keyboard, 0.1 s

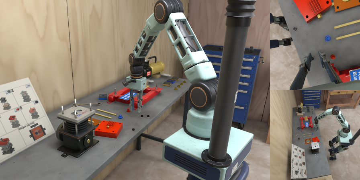R 12 543 1201, 0 100 1, -87 -1 50, 30. Base. Camera 605, 1 34 94, 100 -2 0

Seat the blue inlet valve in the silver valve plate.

> a6
